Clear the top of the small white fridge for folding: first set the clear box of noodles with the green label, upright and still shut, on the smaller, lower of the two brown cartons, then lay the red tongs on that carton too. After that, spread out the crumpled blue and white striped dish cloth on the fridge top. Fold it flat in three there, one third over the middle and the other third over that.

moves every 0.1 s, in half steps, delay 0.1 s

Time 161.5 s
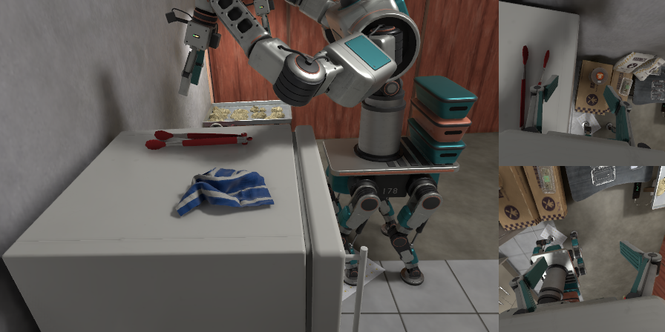C530 R515572658516599499506500600144e553530724 L451573495464593506515499599095e523561443

L523506359498498496500
L522506367498498496495
L518506387
L514504415
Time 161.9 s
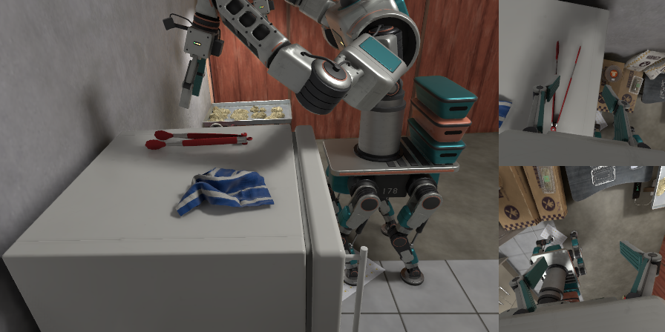C530 R515572658516599499506500600144e553530724 L454574475465594505513500599092e535562433

L508502451
hold
hold
hold
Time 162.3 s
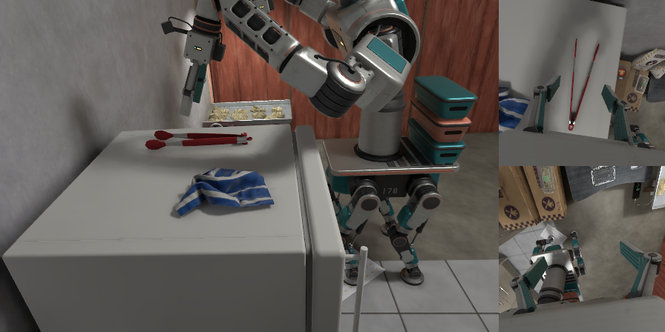C530 R515572658516599499506500600144e553530724 L456574461466594505513500599090e540563429

hold
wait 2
L498500500
L496498500
hold
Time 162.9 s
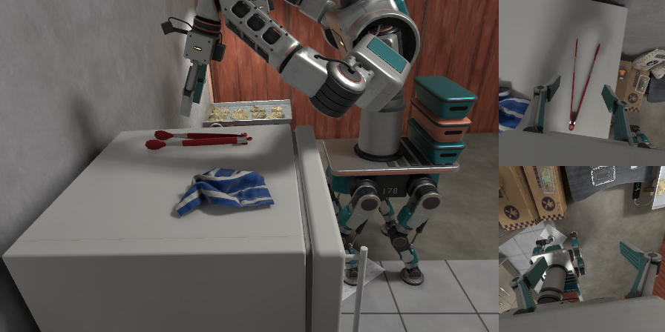C530 R515572658516599499506500600144e553530724 L456575461466594504513500599090e540563429

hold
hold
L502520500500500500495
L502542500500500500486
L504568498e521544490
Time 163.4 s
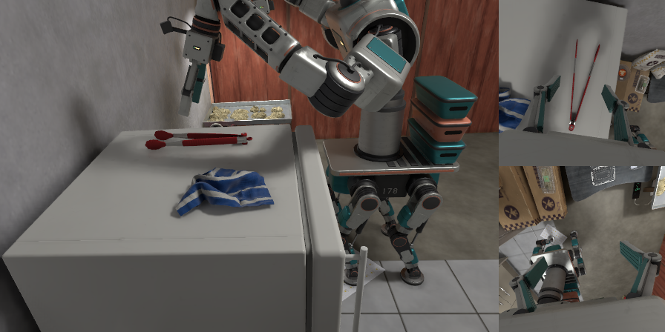C530 R515572658516599499506500600144e553530724 L456575461466594504513500599090e540563430

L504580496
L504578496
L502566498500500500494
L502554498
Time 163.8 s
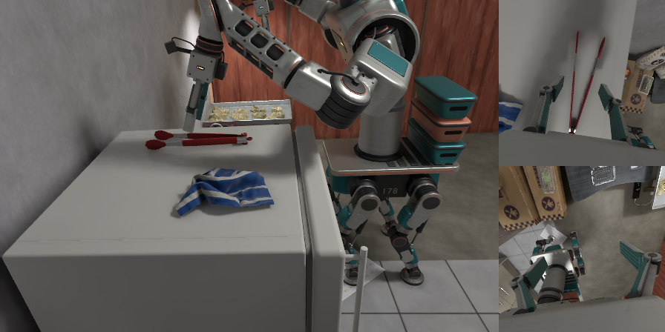C530 R515572658516599499506500600144e553530724 L457587461466594504513500599076e543570428

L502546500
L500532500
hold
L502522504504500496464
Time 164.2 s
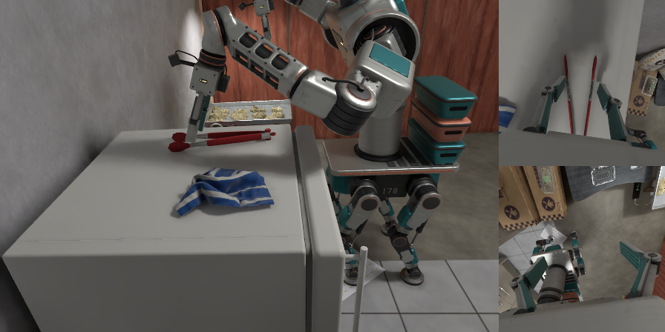C530 R516572658516599499506500600144e553530724 L457593460465594503513501599071e546573427

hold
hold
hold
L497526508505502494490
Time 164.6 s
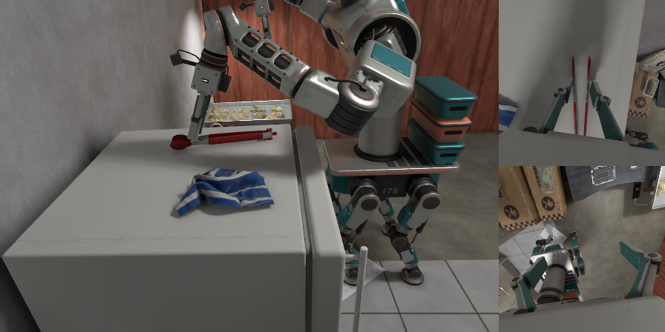C530 R516573658516599499506500600144e553530724 L457592460464593502512502599038e547573426

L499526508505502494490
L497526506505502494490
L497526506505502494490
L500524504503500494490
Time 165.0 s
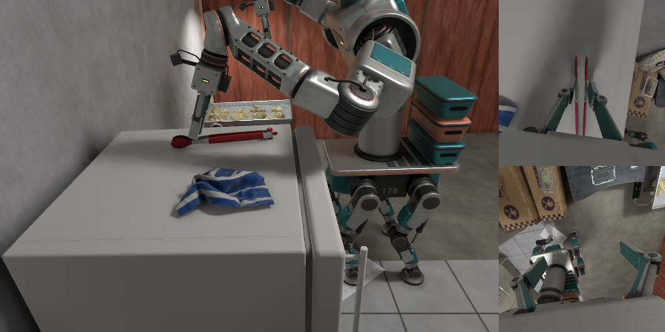C530 R516573658516599499506500600144e553530724 L457592460464593503512501599023e547573426

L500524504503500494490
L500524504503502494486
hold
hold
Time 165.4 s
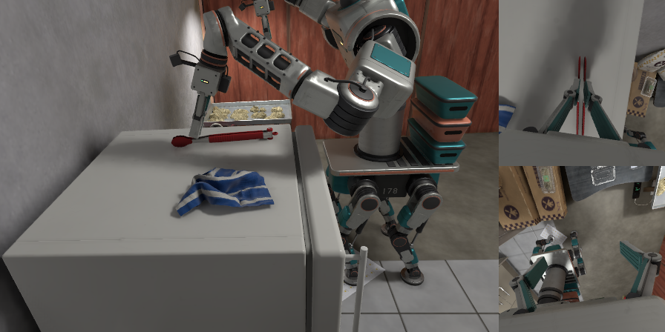C530 R516572658516599499506500600144e553530724 L457593461464593504512500599000e547573426

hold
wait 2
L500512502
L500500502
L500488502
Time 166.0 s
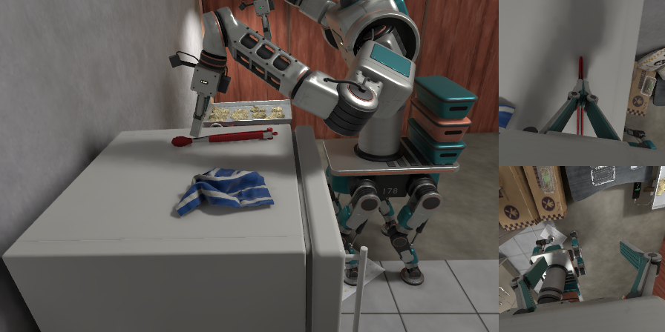C530 R516572658516599499506500600144e553530724 L457593460465593504513500599000e547573427

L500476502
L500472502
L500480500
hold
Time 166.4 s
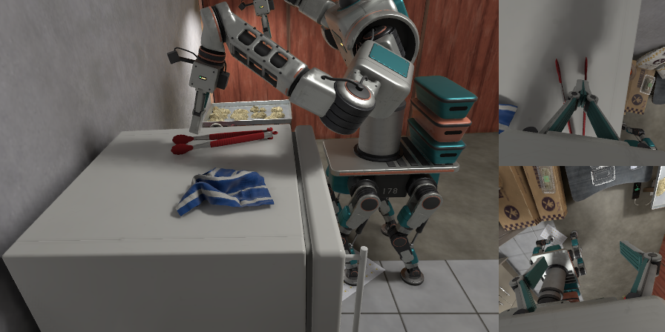C530 R515572658515599499506500600144e553530724 L457590461466594505513500599000e545571427

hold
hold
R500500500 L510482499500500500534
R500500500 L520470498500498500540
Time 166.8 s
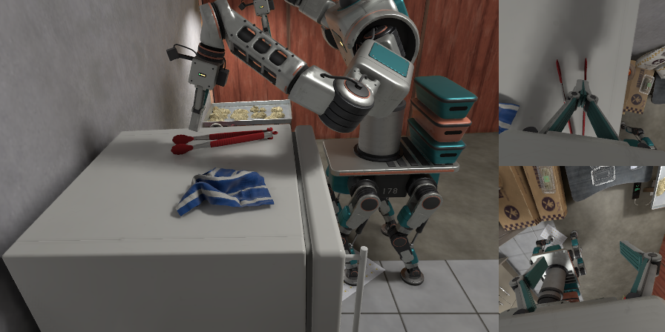C530 R515572658516599499506500600144e553530724 L457589461466594505513500599000e545571427

L530468497500492500540
L541482496500484500540
L555498491500472500540
L565510488500464498532
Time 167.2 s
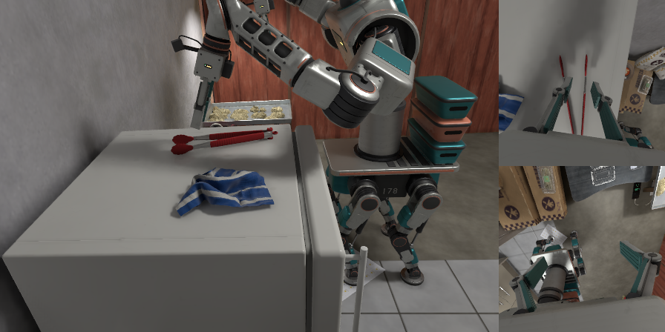C530 R516572658516599499506500600144e553530724 L460584460465594504511500599042e547568425

L563516488500464498500
L551522490500470498500
L533534495
L518546496500490498495
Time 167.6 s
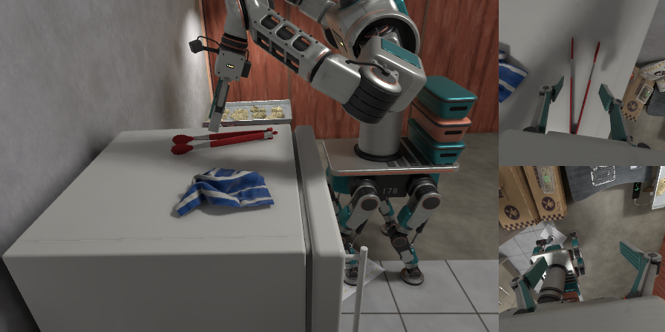C530 R516572658516599499506500600144e553530724 L470585459465594497492500600077e557564421

L508552499
L504550500500500500500
L500536500
hold
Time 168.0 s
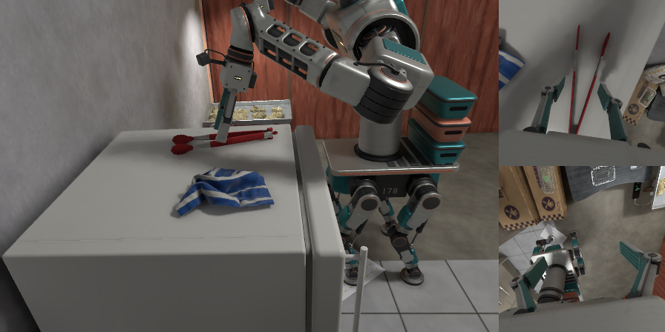C530 R515572658516599499506500600144e553530724 L473593458466594495486500599072e561565419

L500506500
L500502500500500500463
hold
hold
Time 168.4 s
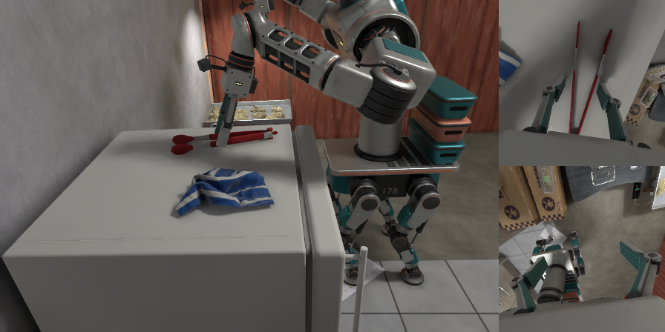C530 R515572658516599499506500600144e553530724 L474596458466594495486500599068e563565419

hold
L500500500500500500490
L500500500500500500490
L500500500500500500490
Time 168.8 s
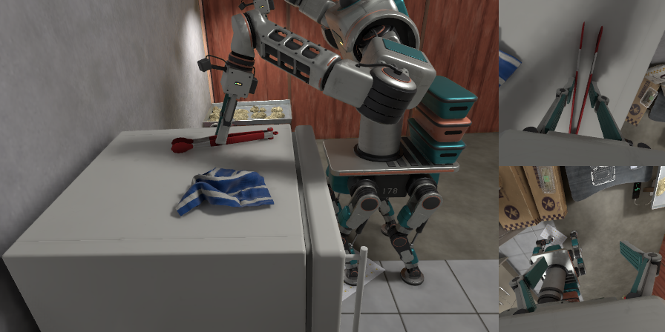C530 R515572658516599499506500600144e553530724 L474596458466594495486500599027e563565419

L500500500500500500490
L500500500500500500490
L500500500500500500491
L500500500500500500491
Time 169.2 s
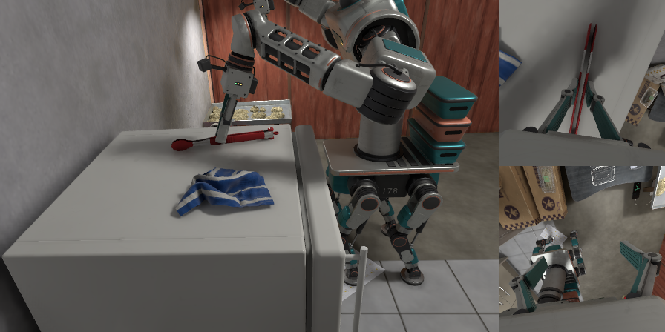C530 R515572658516599499506500600144e553530724 L474596458466594495486500599018e563565419

L500500500500500500492
L500500500500500500494
L500500500500500500494
L500500500500500500494
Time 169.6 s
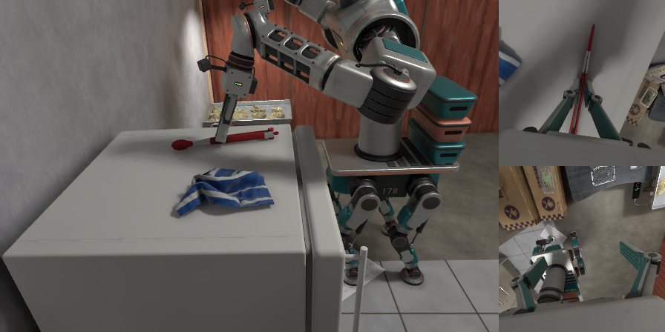C530 R515572658516599499506500600144e553530724 L473596458466594495486500599011e563565419

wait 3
L500498500
L500488500
L500476500
L500466500
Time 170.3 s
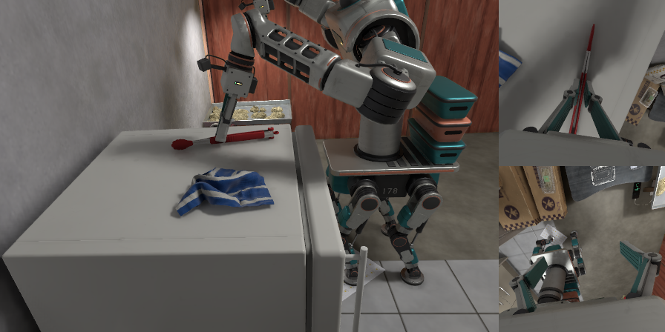C530 R515572658516599499506500600144e553530724 L473595458466594495486500599011e562565419

L500466500
L500474500
hold
hold
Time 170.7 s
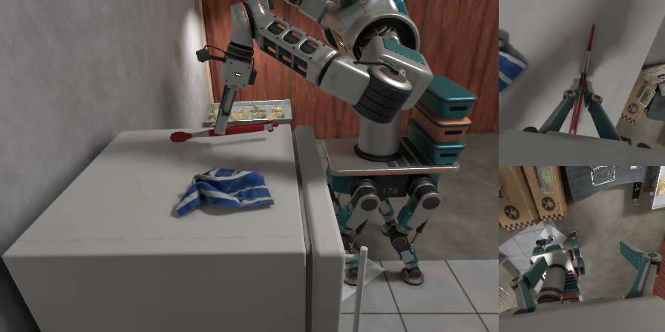C530 R515572658516599499506500600144e553530724 L473590458466594495486500599011e560564420

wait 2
R502492500500500502500 L502490500
R504474500500500504500e512474497 L502470500500500502500e504484502
R504454500e523452494 L502450500500500504500e506468505
R504446500e525436488 L502444500e507458509
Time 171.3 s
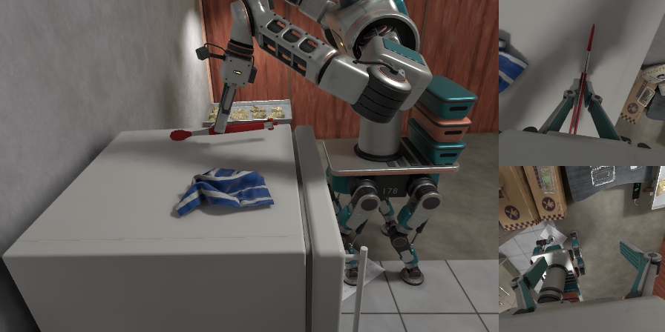C530 R515571658515599499506500600144e553529724 L473589458466594495486500599011e560564420

R502462500e517446487 L502464500500500500500e503464508
R494490499500500496500e507468491 L498494500500500496500e499480508
L496510502e498494504
hold
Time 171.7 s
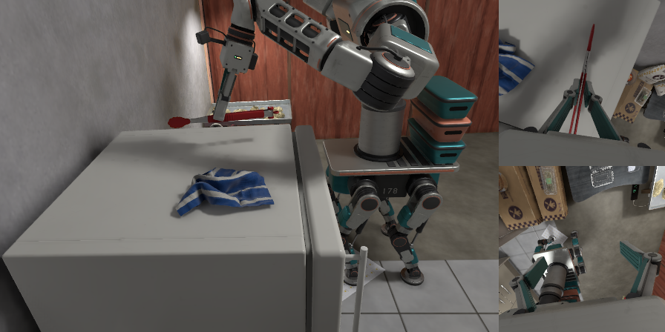C530 R516564658514599499506500600144e557520723 L474581458465594495486500599011e561558421

R500498500
hold
hold
hold
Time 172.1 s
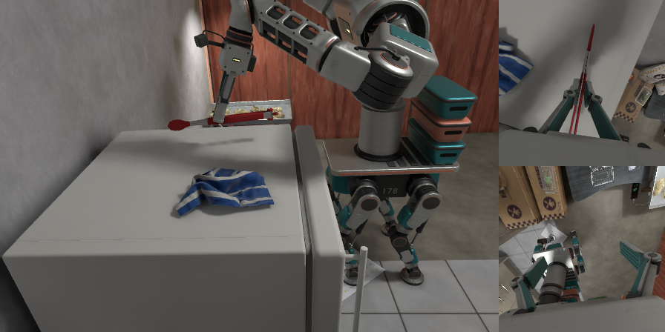C530 R515564658515599499506500600144e556520722 L473582458466594495486500599011e561558421

L494496524
L485494553500498498500
L474494590
L466494613
L462494629500498498500
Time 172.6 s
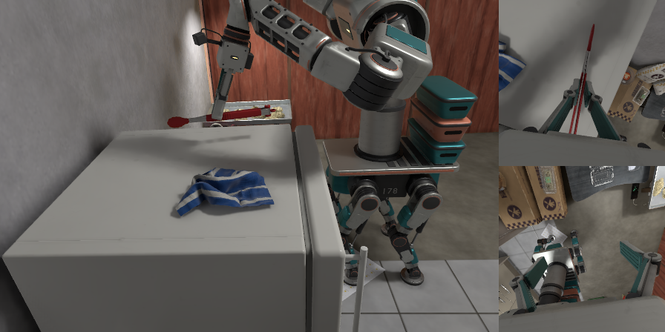C530 R515564658515599499506500600144e557520722 L472582465466594495485500599011e555558424

L462492635
L462492635500496498500
L464492635
L464492635502496500500
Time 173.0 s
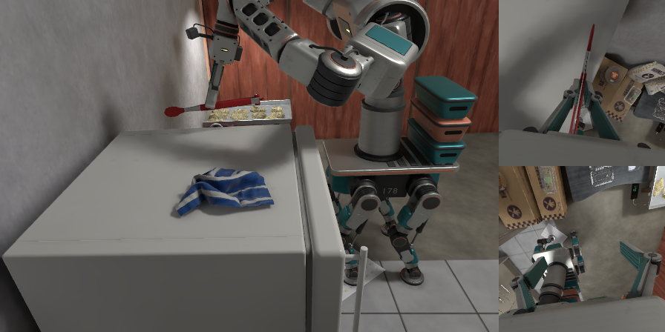C530 R515564658515599499506500600144e556520722 L465581486468595495484500599011e537558435

L462492635502498500500
L462494635502498500500
L464498637500498500500e424486604
L468504638500498500500e430490608
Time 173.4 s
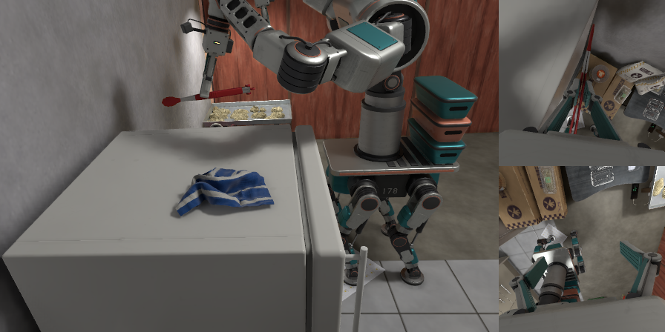C530 R515564658515599499506500600144e556520722 L459580509469595494482500598011e522554450

L472510638500498500500e438496611
L476520634502498498500e446502612
L478530635502496500500
L484540631
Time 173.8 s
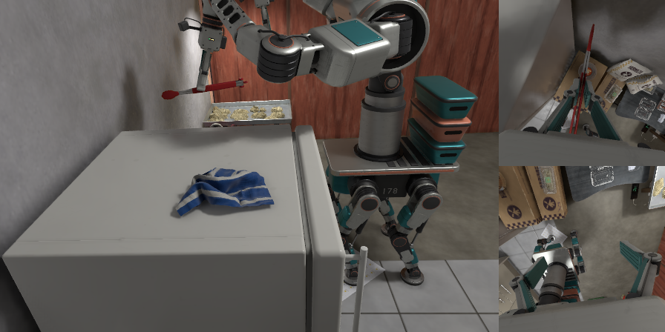C530 R515564658515599499506500600144e556520722 L453581531470595493480501598011e511552468

L490550630
L497560626500502504500
L501570623e483552599
L506578617501504506500
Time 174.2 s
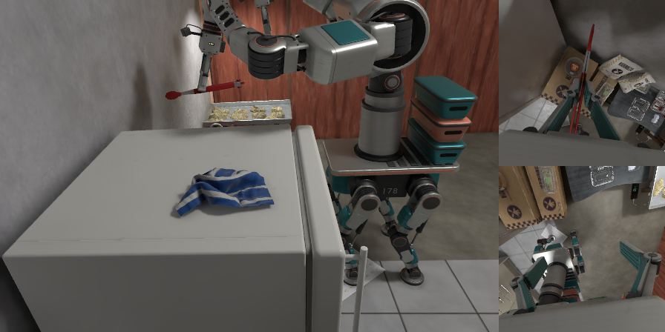C530 R515564658515599499506500600144e557520722 L451589553470595493479501598011e505555486

L510586611
R500500500 L513590606501502506500
L517594602
L519596600500502504500
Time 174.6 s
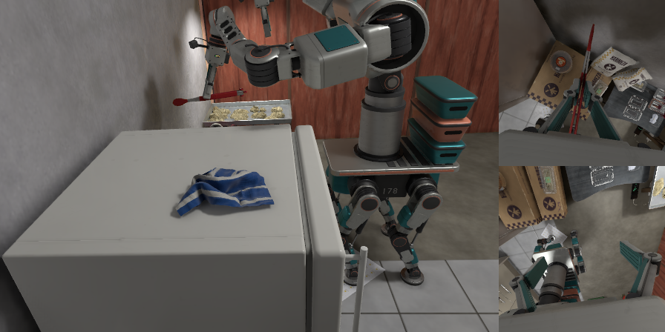C530 R515564658515599499506500600144e556520722 L452602572468594493480500598011e504565502

L519598600500502504500
L519600598500504504500
L522604594501504506500
L524610587501504506500
